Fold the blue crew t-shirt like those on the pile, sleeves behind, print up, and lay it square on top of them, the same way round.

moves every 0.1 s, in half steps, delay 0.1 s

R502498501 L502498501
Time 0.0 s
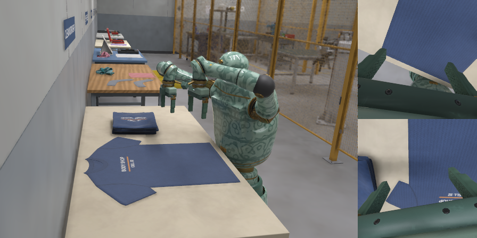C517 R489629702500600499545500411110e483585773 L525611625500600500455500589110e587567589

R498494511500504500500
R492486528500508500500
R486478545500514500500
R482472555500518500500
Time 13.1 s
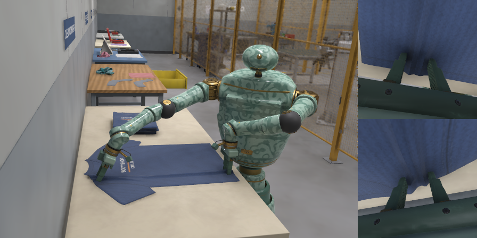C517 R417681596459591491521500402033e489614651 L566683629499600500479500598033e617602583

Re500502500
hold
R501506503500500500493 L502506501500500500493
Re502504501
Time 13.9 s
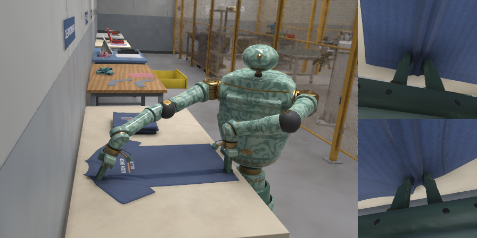C517 R417681596458590491521500402026e489614651 L566683629499600500479500598026e616601583

Re499502502
hold
hold
R499506502500500500493 L501506498500500500493
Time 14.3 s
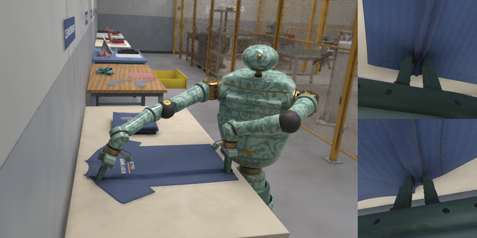C517 R417681596459591491521500402020e489614651 L566683629499600500479500598019e616602583

hold
hold
R501506503500500500495 L502506501501500498496
hold
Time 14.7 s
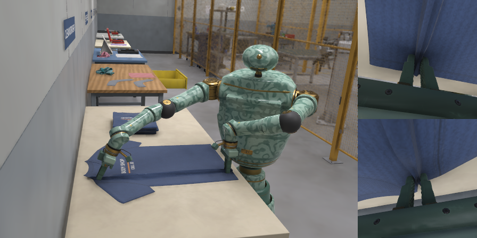C517 R417681596459591491521500402008e488613652 L566683629499600500479499598008e617602583

hold
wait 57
R500496500 L500496500
R501484503 L502484501
R501474503 L502472501
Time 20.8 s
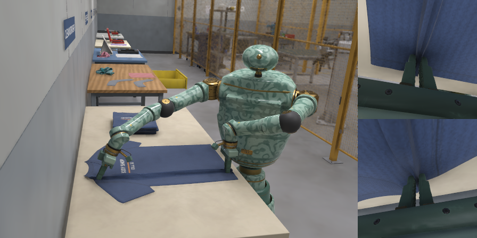C517 R417681596459591491521500402008e487613652 L566682629499600501479499598008e617601583

R501466503 L502466501
R502462501 L501464498
R502460501 L503462499
R502456501 L505458496
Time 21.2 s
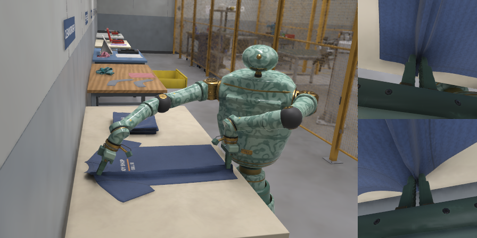C517 R417674596459591491521500402008e482606658 L566675629499600501479499598008e617594582

R503454502500502500500 L507454493
R506452501500504500500 L511452490500502500500
R508450503 L513452487500504500500
R511448502500504500500 L516448482500504500500e531470488
